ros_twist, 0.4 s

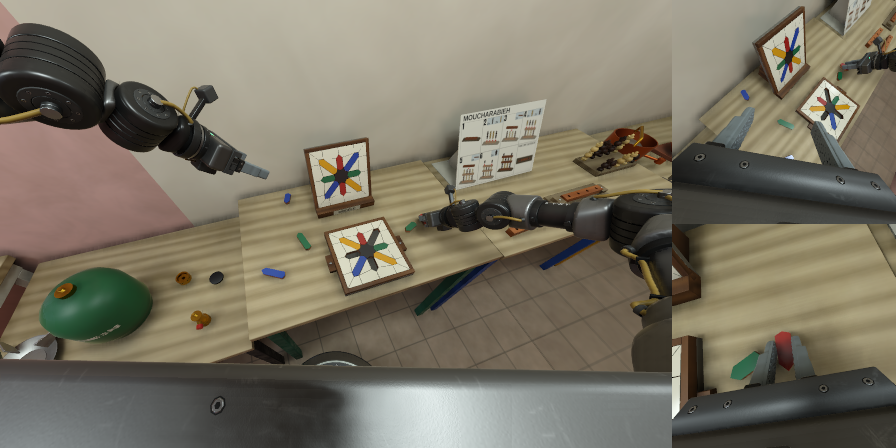R 645 -323 832, 59 19 -79, 30 -95 -1, 22. L 535 202 1155, 47 -43 -77, -67 -74 0, 80. Base. Head 1 53. Camera 124 1 1487, 59 1 -80, 2 -100 0

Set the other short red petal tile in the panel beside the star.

right_twist: {linear: {x: -0.112, y: 0.122, z: 0.097}, angular: {x: 0.00, y: 0.00, z: 0.02}}
right_gripper: {position: 0.013}
left_twist: {linear: {x: 0.000, y: 0.000, z: 0.000}, angular: {x: 0.00, y: 0.00, z: 0.00}}
left_gripper: {position: 0.080}
cmd_vel: {linear: {x: 0.000, y: 0.000}, angular: {z: 0.000}}
head: {pan: 0.00, tilt: 0.00}
